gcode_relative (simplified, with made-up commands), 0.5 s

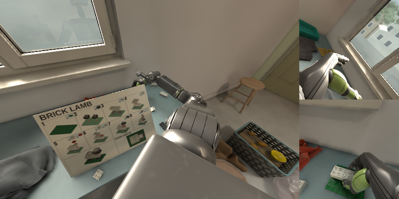R 476 -516 795, 28 48 -83, 86 -51 0, 14, tips 15 27 124, 16 67 125, 6 44 63, -10 42 56, -22 42 51. L 510 202 1087, 62 -77 -12, -78 -63 -2, 96, tips 15 12 123, 21 -106 124, 4 -106 125, -13 -107 122, -28 -104 102. Head -59 44. Camera 63 -72 1284, 37 -61 -70, -86 -52 0

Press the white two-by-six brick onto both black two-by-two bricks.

T1 G91 G1 X-0.3 Y-3.2 Z-2.4 A-0.3 B0.4 C-0.9 S0.3
T2 G91 G1 X0.0 Y-0.1 Z0.0
